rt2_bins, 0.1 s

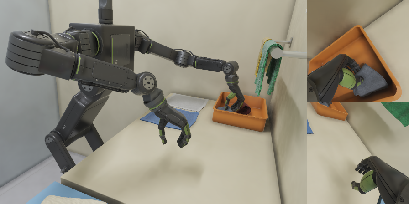R 456 -256 929, 1 0 -100, 89 45 0, 34, tips 15 22 124, 21 71 125, 4 71 126, -12 72 121, -27 73 109. L 598 302 878, -33 -4 -94, -94 -10 34, 17, tips 15 -30 124, 21 -62 125, 4 -62 125, -13 -57 122, -28 -59 109. Base. Camera 636 -880 1293, -36 87 -34, 92 40 5

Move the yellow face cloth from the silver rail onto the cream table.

0 128 128 128 128 128 128 164 128 128 128 128 128 128 128 128 128 128 128 128 128 128 128 128 127 137 130 121 126 213 128 128 128 128 128 128 128 128 128 128 128 128 128 128 128 128 128 128
